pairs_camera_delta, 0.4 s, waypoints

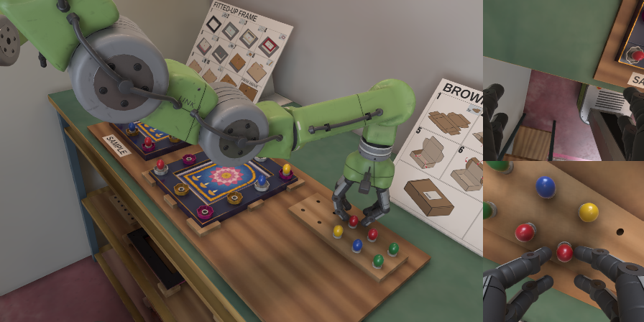R 242 109 817, -5 83 56, -93 -24 27, 23, tips 18 -20 146, 18 20 146, -18 20 146, -18 -20 147. L -494 -259 1082, -5 83 56, 80 37 -48, 126, tips 18 74 147, 18 -74 147, -18 -74 147, -18 74 147. Base. Camera 584, 5 -83 -56

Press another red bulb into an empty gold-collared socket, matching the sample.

R: position x=+0 y=+1 z=+0 grip=-11 thumb thumb_x=+0 thumb_y=+7 thumb_z=+0 index index_x=+0 index_y=-5 index_z=+0 middle middle_x=+0 middle_y=-7 middle_z=+0 ring ring_x=+0 ring_y=+7 ring_z=+0 | L: position x=+0 y=+0 z=+0 rotation rx=-0.1 ry=+0.0 rz=+0.0 | base forward=+0 left=+0 turn_left=+0.0
